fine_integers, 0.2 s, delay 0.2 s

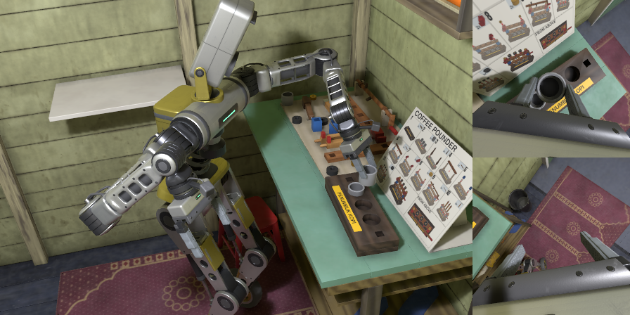R 336 -471 362, 42 0 -91, 0 -100 0, 110. L 517 169 174, 49 -8 -87, -17 -99 0, 55. Base. Camera 854 -1163 1162, -44 70 -57, 87 49 -7
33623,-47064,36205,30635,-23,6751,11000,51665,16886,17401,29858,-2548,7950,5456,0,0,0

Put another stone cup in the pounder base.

33619,-47066,36203,30634,-32,6725,11000,51742,14081,11618,29939,-2136,8004,4455,0,0,1
